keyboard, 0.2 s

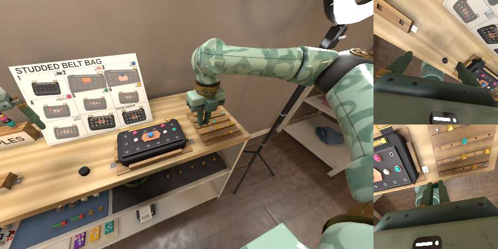R 59 322 347, 0 100 0, 93 0 36, 14. L -455 260 226, 0 100 0, 74 0 67, 110. Base. Camera 1280, 0 70 72, 100 0 0

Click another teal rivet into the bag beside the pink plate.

R> a44 s14 x7
